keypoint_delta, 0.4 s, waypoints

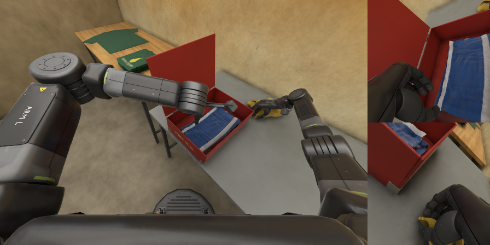R 452 581 491, 0 100 0, -72 0 69, 16, tips 15 31 124, 21 63 125, 4 62 125, -13 63 121, -28 65 109. L 56 401 327, 0 100 0, -18 0 -98, 28, tips 15 -25 125, 21 -69 126, 4 -68 125, -13 -69 121, -28 -71 109. Base. Head 0 52. Camera 603, 0 80 60, 100 0 0

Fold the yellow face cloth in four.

R501507501492499507510499491t500506500i500494500m500493500r500493500l500492500 L500500500500500504499500495t500500500i500499500m500499501r500500500l500500500 B500500500 E500500
